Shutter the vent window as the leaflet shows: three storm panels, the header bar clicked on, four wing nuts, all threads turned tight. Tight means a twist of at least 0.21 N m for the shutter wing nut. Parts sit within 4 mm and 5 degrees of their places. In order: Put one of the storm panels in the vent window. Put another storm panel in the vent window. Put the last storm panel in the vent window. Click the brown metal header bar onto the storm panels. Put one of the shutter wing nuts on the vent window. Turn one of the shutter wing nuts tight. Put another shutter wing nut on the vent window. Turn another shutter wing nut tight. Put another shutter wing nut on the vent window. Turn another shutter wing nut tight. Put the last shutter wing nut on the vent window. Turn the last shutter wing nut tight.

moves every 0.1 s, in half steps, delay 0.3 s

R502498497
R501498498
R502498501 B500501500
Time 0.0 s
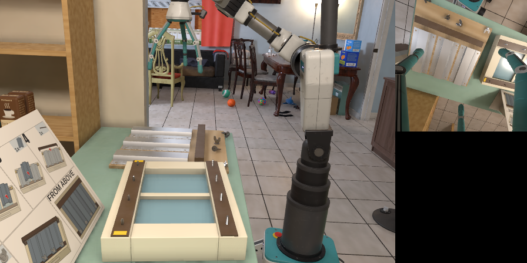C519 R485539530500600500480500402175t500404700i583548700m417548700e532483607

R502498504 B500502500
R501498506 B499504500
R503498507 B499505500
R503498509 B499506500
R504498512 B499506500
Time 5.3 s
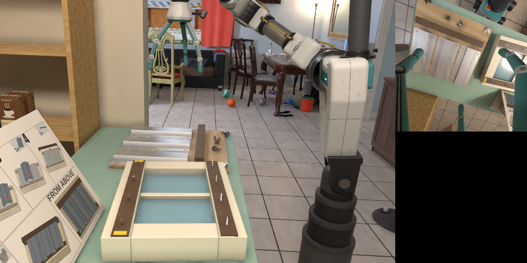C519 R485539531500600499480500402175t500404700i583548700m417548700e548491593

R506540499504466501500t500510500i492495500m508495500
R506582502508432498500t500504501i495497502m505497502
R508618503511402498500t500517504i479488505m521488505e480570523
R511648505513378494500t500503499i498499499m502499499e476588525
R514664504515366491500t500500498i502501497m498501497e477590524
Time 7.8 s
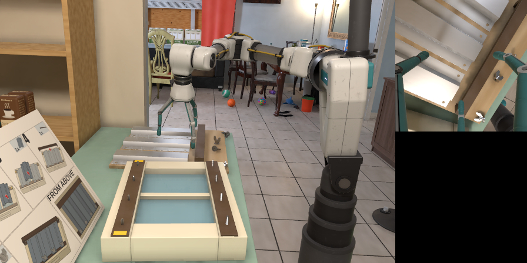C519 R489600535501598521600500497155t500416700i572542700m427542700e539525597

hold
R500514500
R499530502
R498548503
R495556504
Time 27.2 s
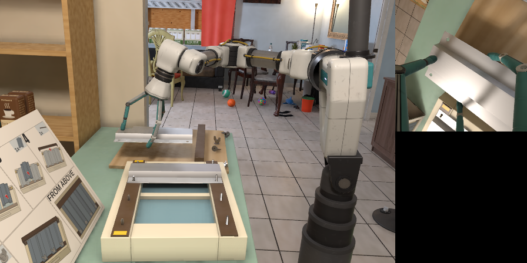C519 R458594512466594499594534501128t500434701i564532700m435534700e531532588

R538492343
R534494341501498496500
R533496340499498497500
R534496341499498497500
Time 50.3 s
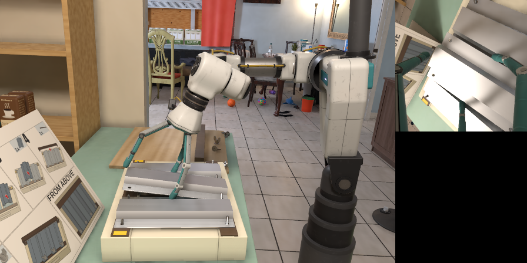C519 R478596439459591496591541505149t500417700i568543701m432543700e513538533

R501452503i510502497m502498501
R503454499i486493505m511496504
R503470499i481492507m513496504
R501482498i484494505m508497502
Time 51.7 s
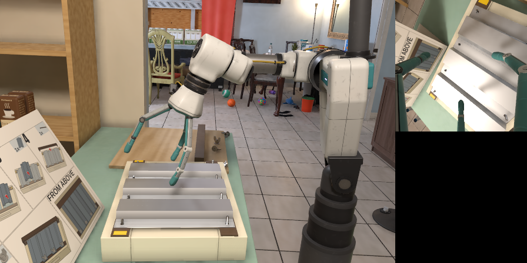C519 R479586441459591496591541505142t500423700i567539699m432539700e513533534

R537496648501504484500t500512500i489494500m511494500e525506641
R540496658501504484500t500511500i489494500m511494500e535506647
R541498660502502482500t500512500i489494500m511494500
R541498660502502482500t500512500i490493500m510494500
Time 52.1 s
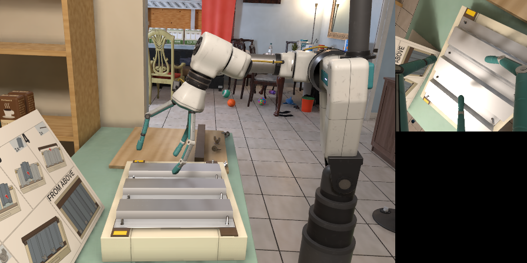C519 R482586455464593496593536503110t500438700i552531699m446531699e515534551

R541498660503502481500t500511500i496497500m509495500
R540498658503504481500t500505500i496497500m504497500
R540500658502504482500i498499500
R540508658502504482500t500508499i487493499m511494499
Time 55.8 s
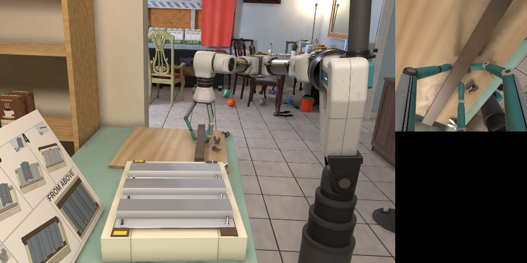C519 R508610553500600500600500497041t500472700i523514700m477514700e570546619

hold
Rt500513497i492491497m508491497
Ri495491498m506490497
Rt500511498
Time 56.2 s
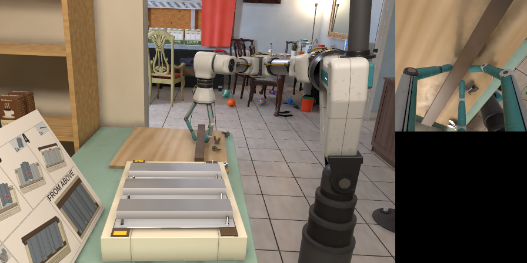C519 R508610553500600500600500497035t500473699i517513698m482513698e570547619

Ri496490498m505489498
hold
hold
R501490496
R498478492t500512497i497490498m504489497
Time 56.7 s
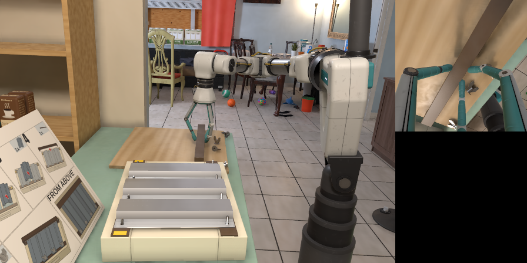C519 R508610553500600500600500497034t500472699i517512698m482512699e570547619

R492456476
R485430457500498500500
R475408431i498491499m502490498e431462467
R469394413500496500500e412454452
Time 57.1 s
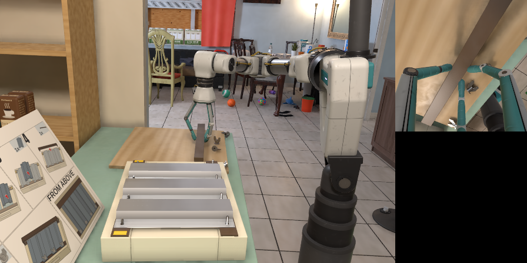C519 R508608552500600500600500497034t500471699i518511698m482511698e569546619

R464390398e405434445
R459394390500496500500e404422435
R456412381e403428425
R454434372e402440412
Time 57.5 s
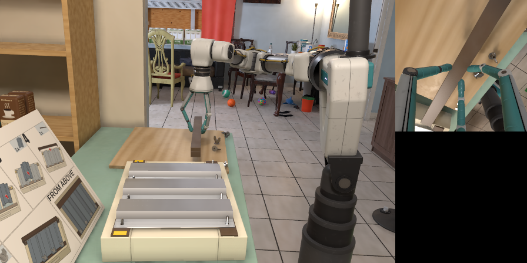C519 R503594541500600500600500498034t500471699i518511699m482511698e557540613

R451460363499498502500e406440403
R446478355499496502500e408450395
R444488351e413462388
R446494348499496502500e415478378
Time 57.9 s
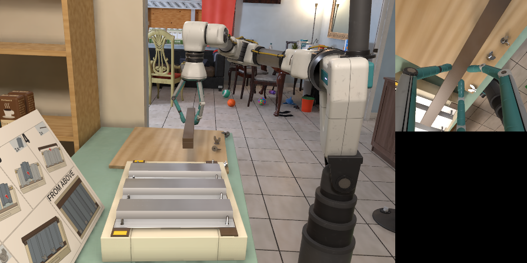C519 R496583523500600500600500500034t500471699i518511699m482511698e541529600

R445496347e421488372
R445500347499496502500e429494368
R444504349e436498363
R445508350e445502361
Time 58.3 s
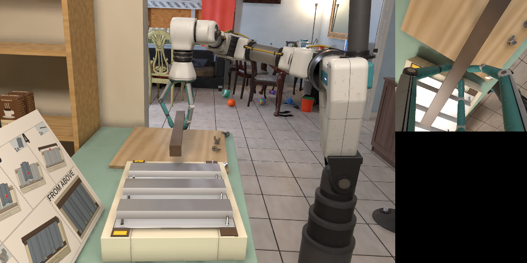C519 R487582500501600500600499502034t500471699i518511699m482511698e527524581

R447514351499498502500e452506357
R447518351499496502500e460510352
R446520352e470508349
R446520352
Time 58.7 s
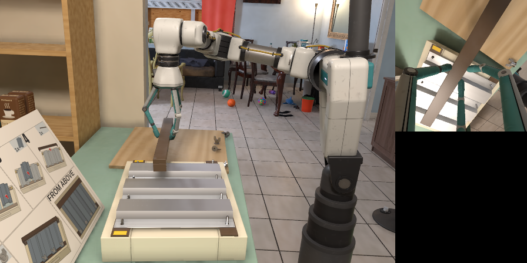C519 R478583478501600500600499503034t500471699i518511699m482511698e518523559

R446520355499498504500
R450520360499496504500
R459516383
R470512411i491494497m510494497
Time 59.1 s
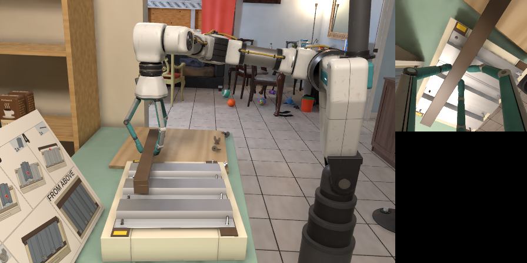C519 R470587456501600500600499505034t500471699i518511699m482510698e514524536

R483504446
R491500473
Ri493492497m506492497
hold
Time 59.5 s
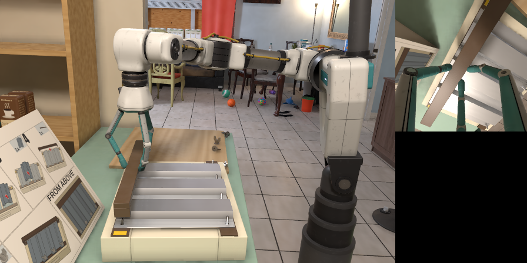C519 R464590440500600500600500506032t500472699i516512698m485512698e515526517

Ri495491497m504491497
hold
hold
hold
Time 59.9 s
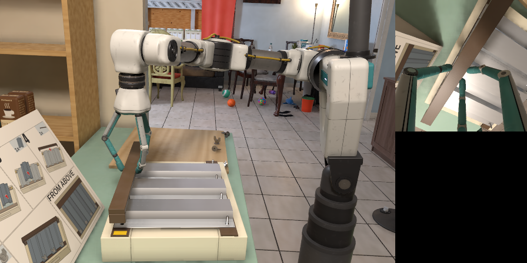C519 R463590439499600499600501506031t500472699i515512698m486511698e515526516

R503496502i497491498m503491498
hold
hold
hold
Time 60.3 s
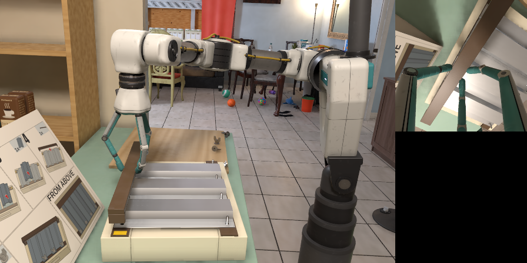C519 R463590439499600499600501506031t500471699i515511698m486511698e515526516

hold
R504506501499500502500t500518495i493488496m507488496
R506514502498498506500t500519495i493487496m507487496
R506524502497498508500t500517496e496510524
R506528502496496509500
R504530501
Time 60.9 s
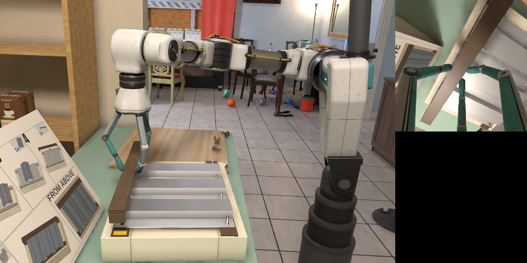C519 R463590439499600499600501506030t500472699i515511698m486511698e515527517

R504528501t500522494i491485495m509485495
R503526499t500526492i486482493m513482493
R502522501i486481492m514482492
R503520499t500525492
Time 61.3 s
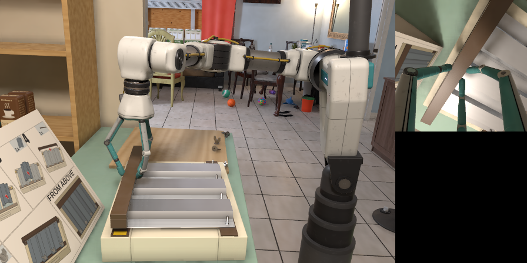C519 R464595439495600497600505508030t500471699i515511698m486510697e514528520

R503522499t500525493m512482493
R503522499i489482494
R500522500i490482494m510482495
R500520500
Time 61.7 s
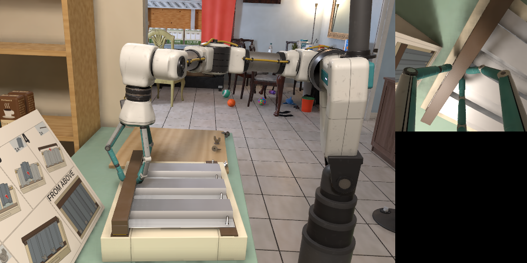C519 R464597439494600497600506508028t500471699i513510697m488510696e514530521

Rt500525493i483487493m517487493
hold
hold
Ri491485495m511485494
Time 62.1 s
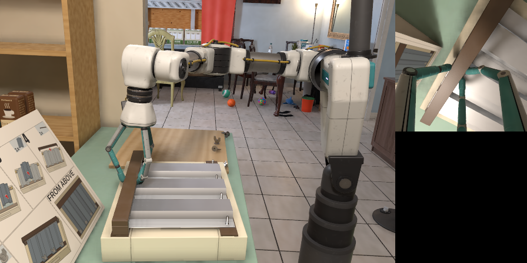C519 R464598439494600497599507508027t500471699i512510696m488510696e514531521

hold
Ri492484495m510483494
R503506499
R503500499
R503494499i492483495m509482494
R503488499
hold
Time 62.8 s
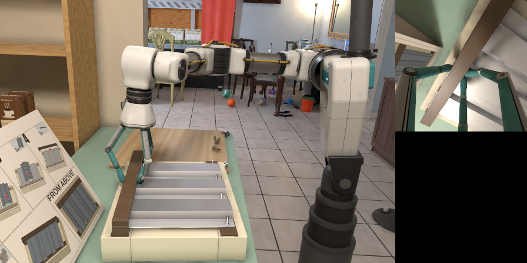C519 R464598439494600497599507508023t500472698i507511695m493511695e514531521

Ri493482495
hold
R503490499
Ri493481494m508481494
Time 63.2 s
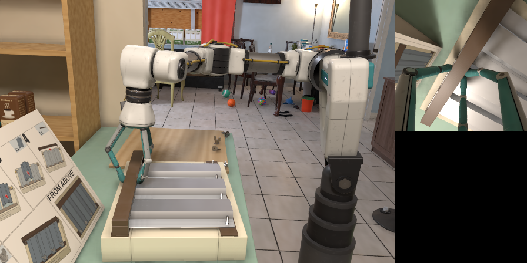C519 R464598439494600497599506508024t500472698i507511696m492511696e514530521

hold
R503492499t500518496i494486496m506486496
R503494499t500506499i498495499m502495499
Rt500499500i500501500m499500500
R502498501i501501500m499501500
Rt500499499i502501499m498501499
R502500501t500498500i503500500m497500500
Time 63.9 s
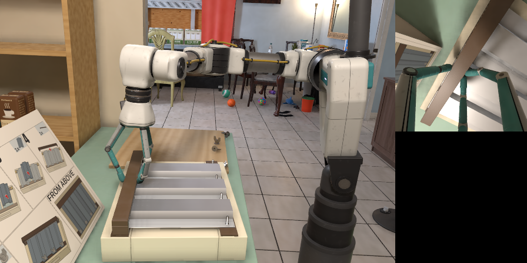C519 R464598439495600497600506508025t500471699i508511697m492511697e514530521

R502496501t500494500i508502501m491503501
R503478499t500492500i519506502m481506502
R503456499t500495500i518505502m482505502
R503432499t500500501i511502502m489502502e503462492
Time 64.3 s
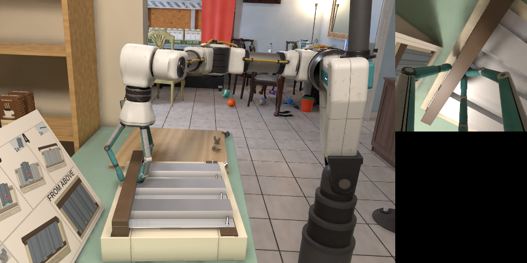C519 R464597439494600497600506508030t500468699i510513697m490513696e514530521

R503418499t500503501e503454488
R503422499t500504501e505456492
R503438499
R503460499t500501500i501500500
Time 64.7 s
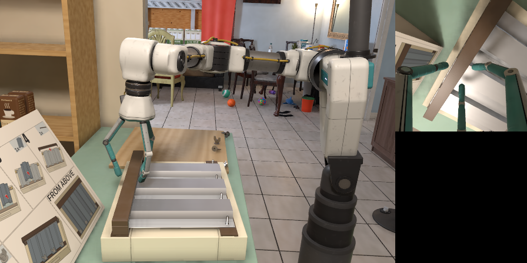C519 R464591439494600497600506508057t500463699i529518699m471518699e514526520

hold
hold
hold
hold
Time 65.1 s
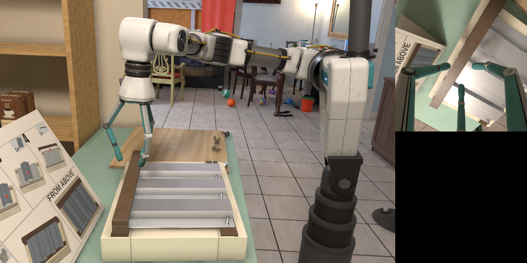C519 R464582439494600497600506508055t500466700i529517700m471517699e515521520

hold
B495503500
B485508500
B474514500
B464519500
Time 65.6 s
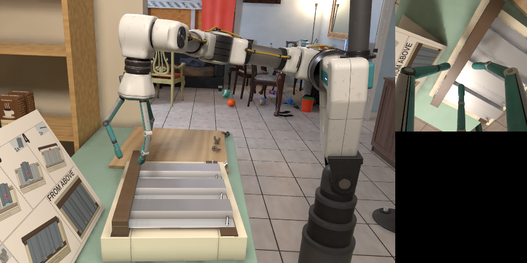C519 R464582439495600497600506508055t500466700i529517700m471517699e516521519

B455524500
B447528500
B443530500
B440531500
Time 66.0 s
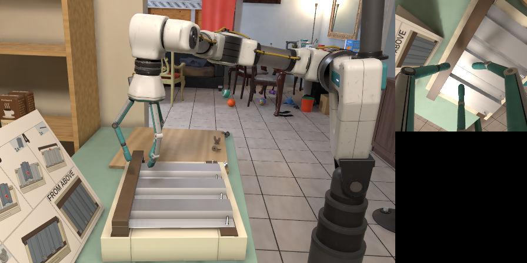C519 R474581431495600497600506508055t500466700i529517700m471517699e528521509

B439531500
B441531499
B445529500
B450526500
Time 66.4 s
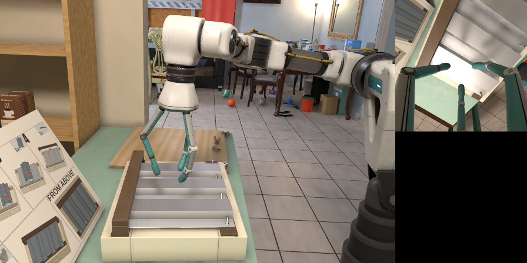C519 R495582414495600497600506508055t500466700i529517700m471517699e549521492

B458522500
B467517500
B478512500
B489506500
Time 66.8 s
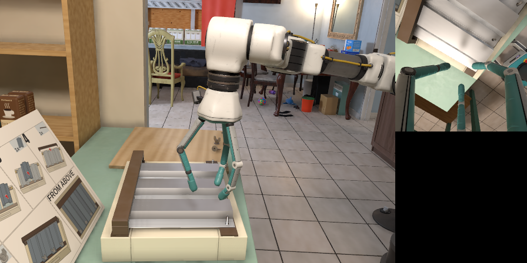C519 R514582398494600497600506508055t500466700i529517700m471517699e567521477

hold
hold
hold
hold
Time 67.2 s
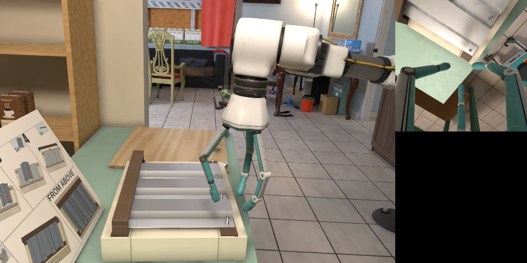C519 R521582392494600498600506508055t500466700i529517700m471517699e572521473

hold
hold
hold
R503498514500506500500t500502500i499499500m500499500
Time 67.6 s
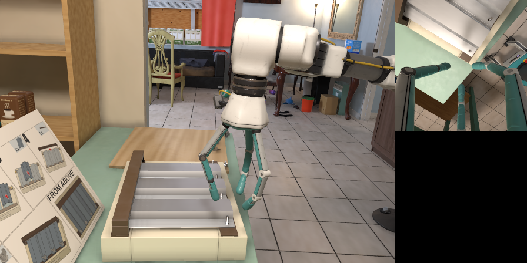C519 R521582393495600497600506508055t500466700i529517700m471517699e572521473

R503498533500514500500t500505500i496497500m504497500
R502498570498528499500t500505500
R502498606498542499500t500505500i495498500m504498500
R503498638498554496500t500505500i495498500m504498500e501502634
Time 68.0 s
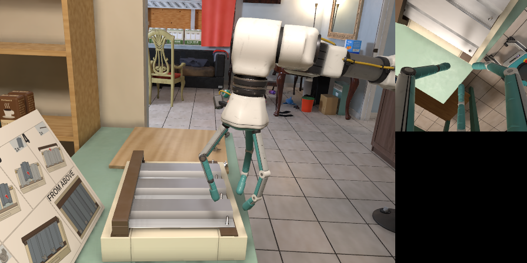C519 R521582393495600497600506507054t500467700i529517700m471517699e572521475

R504498658498562496500i496498500m504498500
R505498668498566496500t500509497i490494497m510494497
R506498671498566496500t500501500i499499500m501499500
R504498670498566496500m499500501
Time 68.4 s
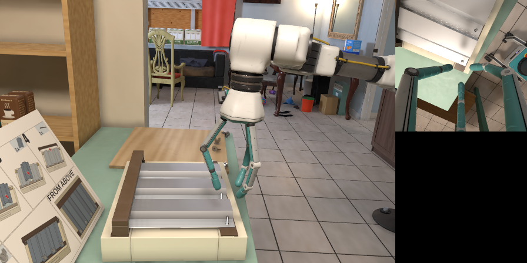C519 R521582409495600497599505485040t500474700i523514700m476514699e572522493

R504498670498566496500e538502632
R505498668501568496500
R505498668501568496500
R505498668501568496500
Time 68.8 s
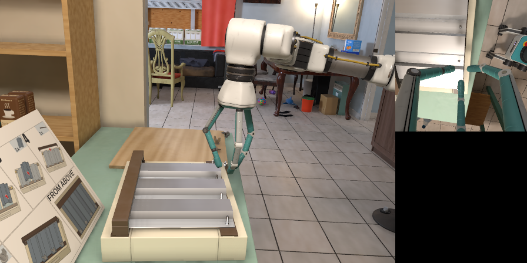C519 R521582435495600497588503453034t500476699i520512699m479512699e576523515

R503498667499568497500e559502608
R503498667499568497500
R503498667499566497500
R503504667499566497500
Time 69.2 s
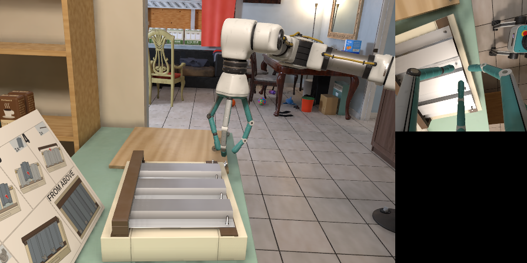C519 R522582461496600498566501425035t500476700i521512699m479512700e584523534

R503512667501568496500
R503526664501568496500e566514574
R505536661499568497500
R504546658501566498500
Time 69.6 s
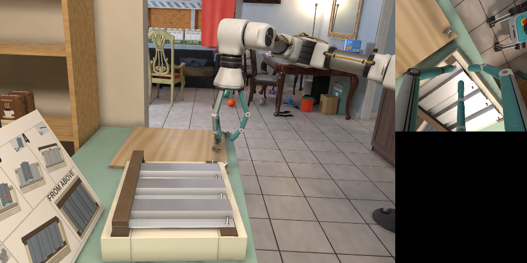C519 R522582487497600498536499407035t500476700i521512699m479512700e594524548

R504550658501566498500
R504554658501566498500
R503554660501568498500
R504554658501568498500e545524537
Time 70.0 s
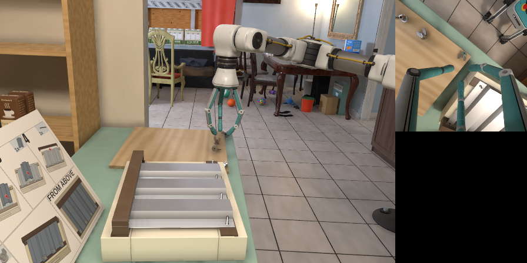C519 R522588511498600499501499400035t500476700i521512699m479512700e604527558

R503554657501568498500e538520530
R505554654501566498500e528518523
R505550646503562499500
R504540622503550499500
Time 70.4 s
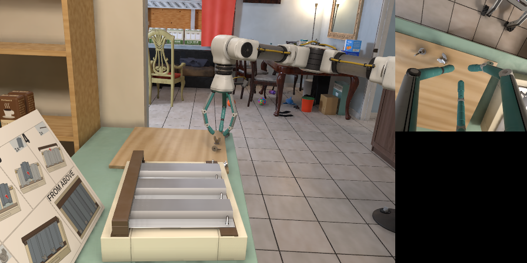C519 R522596536499600499466499406035t500476700i521512699m479512700e612531564

R505528591503538499500
R503516554503524499500
hold
hold
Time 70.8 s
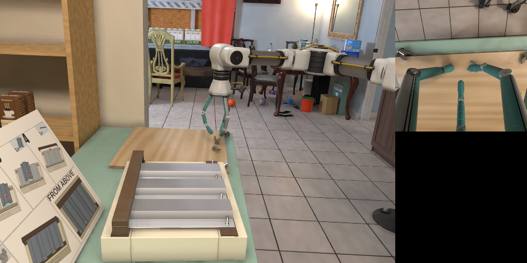C519 R523604558500600499439499421035t500476700i521512699m479512700e615534567

hold
R501498498
hold
hold
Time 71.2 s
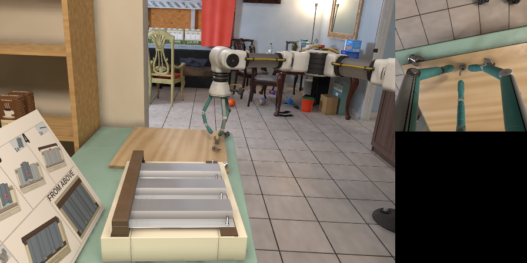C519 R523606563500600500433500426035t500476700i521512699m479512700e615534567

R502506494500498500500
R502516489500496500500
R500528488
R501538491t500503500i498499500m503499500
R502538494t500509500i493496500m508496500
R502534497t500512500i490494500m511494500
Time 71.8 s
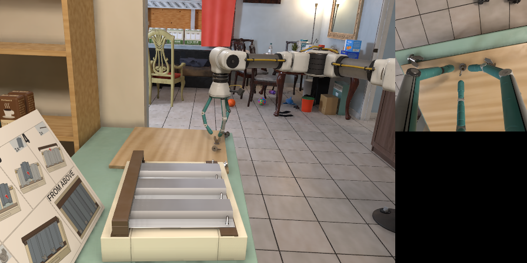C519 R523607562500600500434500425035t500476700i521512699m479512700e615535567

R502520497t500502499i498499499m503498499
Rt500506498i492495497m508495497
Rt500503500i497498500m503498500
Rt500504500i496498500m504498500
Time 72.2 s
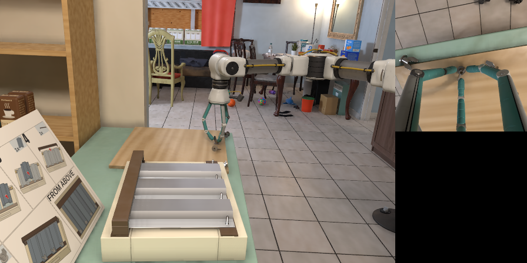C519 R523613562501600500434500425016t500486700i513508700m487507700e615538567

Rt500506498i494496498m507496498
Rt500510496i490493495m512492494
Rm511492495
Rt500510497i489493496m511492495
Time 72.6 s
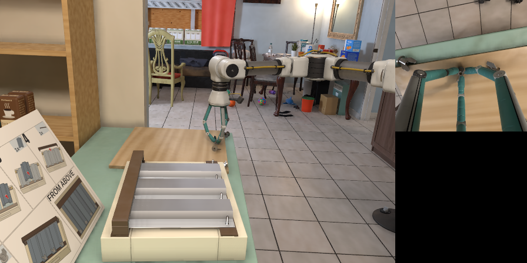C519 R523614562500600500434500425011t500487699i510506699m490506699e615538567

hold
hold
hold
hold
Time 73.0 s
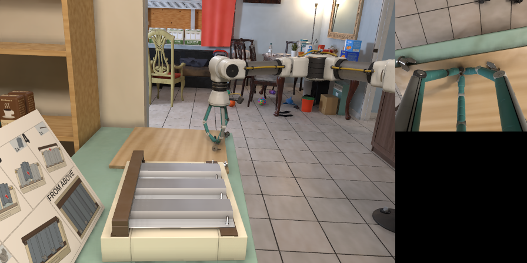C519 R523614562500600500434500425008t500489698i509506698m492505698e615538567

R501496496
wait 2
R501488491500498500500
R502478482500492500500i490492496m510492496
R500460452500478500500
